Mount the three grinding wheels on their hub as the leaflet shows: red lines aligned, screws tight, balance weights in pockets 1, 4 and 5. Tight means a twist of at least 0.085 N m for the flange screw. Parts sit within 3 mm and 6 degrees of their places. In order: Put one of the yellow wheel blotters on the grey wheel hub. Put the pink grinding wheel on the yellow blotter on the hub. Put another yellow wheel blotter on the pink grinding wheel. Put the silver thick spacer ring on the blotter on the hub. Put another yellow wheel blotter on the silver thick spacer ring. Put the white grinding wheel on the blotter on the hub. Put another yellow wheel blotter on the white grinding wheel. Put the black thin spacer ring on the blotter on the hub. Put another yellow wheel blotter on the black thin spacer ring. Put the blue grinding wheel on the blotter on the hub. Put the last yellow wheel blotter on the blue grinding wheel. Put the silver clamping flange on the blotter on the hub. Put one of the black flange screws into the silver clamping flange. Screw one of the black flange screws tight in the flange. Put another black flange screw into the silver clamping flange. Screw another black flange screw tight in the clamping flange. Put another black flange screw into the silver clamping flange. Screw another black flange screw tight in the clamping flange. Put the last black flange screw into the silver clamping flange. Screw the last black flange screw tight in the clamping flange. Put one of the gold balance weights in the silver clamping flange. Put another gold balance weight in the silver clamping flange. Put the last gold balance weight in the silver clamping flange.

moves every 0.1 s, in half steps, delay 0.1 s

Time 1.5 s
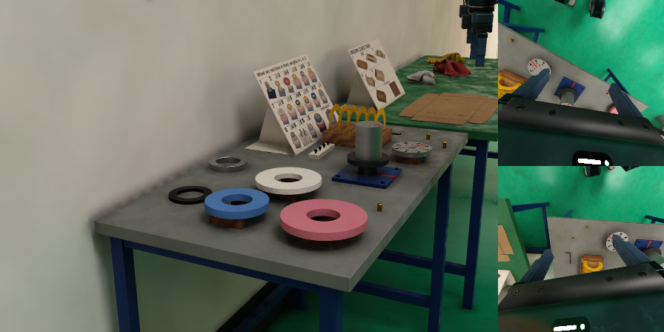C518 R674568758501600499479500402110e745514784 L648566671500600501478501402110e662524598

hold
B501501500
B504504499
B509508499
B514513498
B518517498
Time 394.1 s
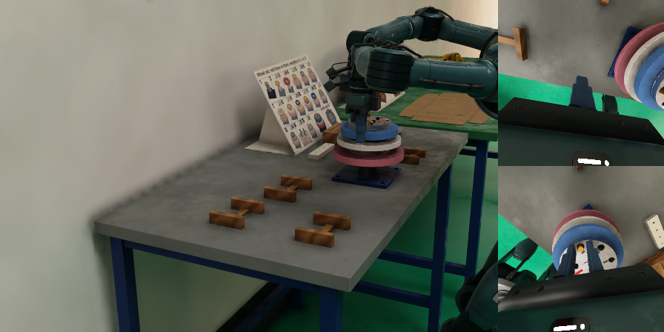C518 R572608681500600500445500583021e630547730 L568610644500600500549500587000e567551568

R505480507500502500500
R514472518500506500500
R529470540500514500500
R546474567500524500500
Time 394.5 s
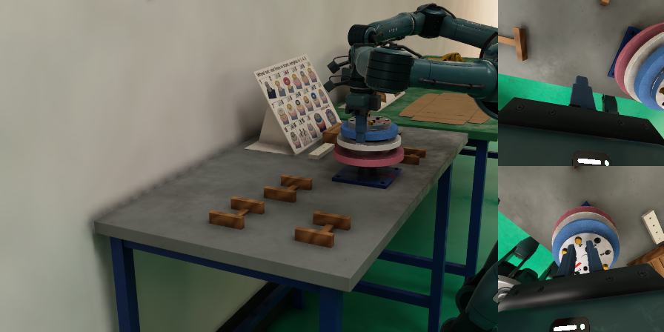C518 R574603684500600500447500585021e632544731 L567610644500600500549500587000e567551568

R557478584500532500500
R565482589500534500500
R565484589500534498500
R565484589500534498500e583488560
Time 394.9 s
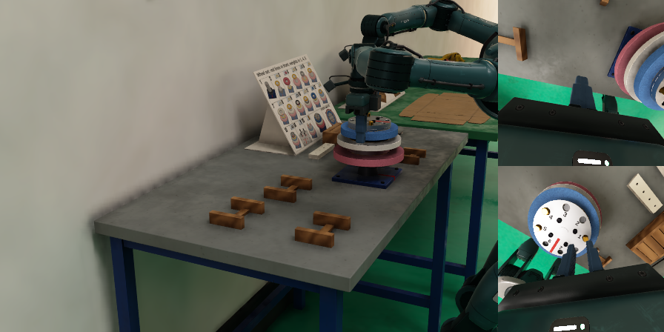C518 R586599701499600500468500595021e644541746 L567610644500600500549500587000e567551568

R563482589500532498500
R563482589500532500500
R554484576500528500500
R539490556500522498500
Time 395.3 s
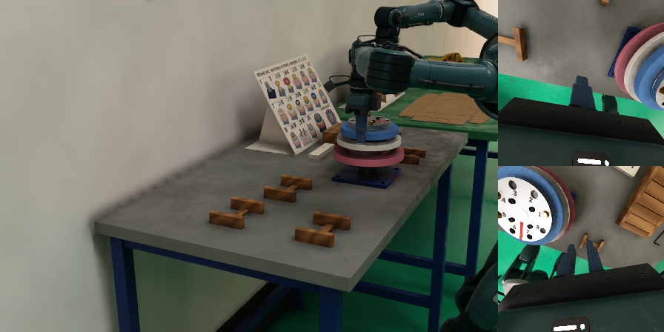C518 R599595720499600500491500600021e662540758 L567610644500600500549500587000e567551568

R522494531500512498500
R508498513
hold
R500500500
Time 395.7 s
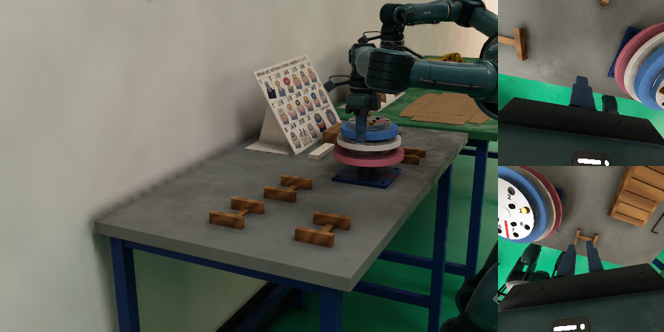C518 R603594726500600500498500600021e670541761 L567610644500600500549500587000e567551568

hold
hold
hold
hold
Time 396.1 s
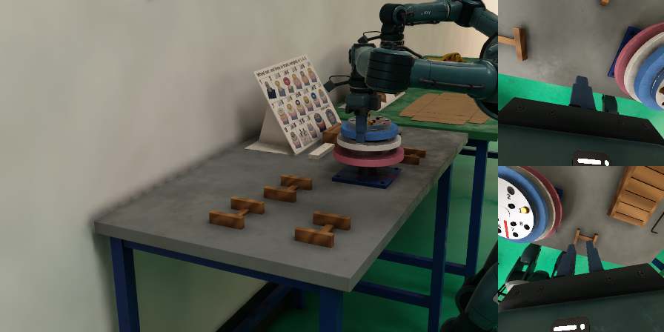C518 R603594726500600500498500600021e670541761 L567610644500600500549500587000e567551568

hold
hold
hold
hold
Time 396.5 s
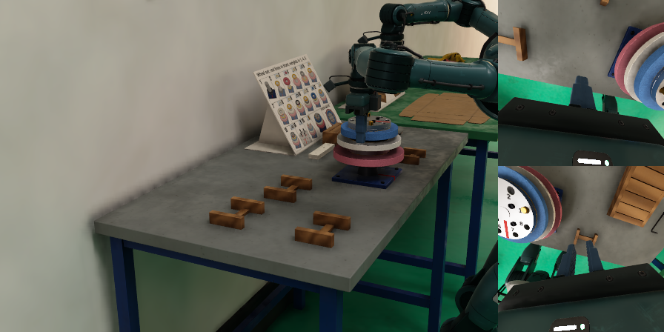C518 R603594726500600500498500600021e670541761 L567610644500600500549500587000e567551568

done
